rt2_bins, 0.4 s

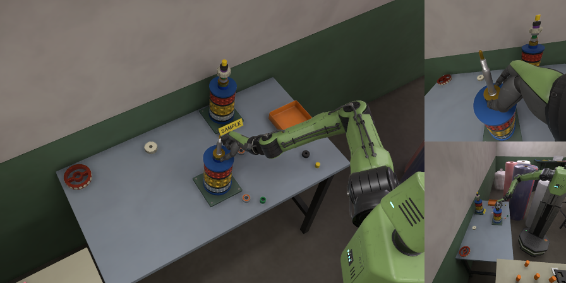R 449 -523 235, 63 21 -75, 32 -95 1, 22, tips 14 22 124, 15 73 125, 6 45 63, -10 42 56. Base. Camera 465 398 1590, 1 -58 -81, -100 -4 2

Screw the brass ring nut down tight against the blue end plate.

0 128 129 128 128 127 86 239 128 128 128 128 128 128 128 128 128 128 128 128 128 128 128
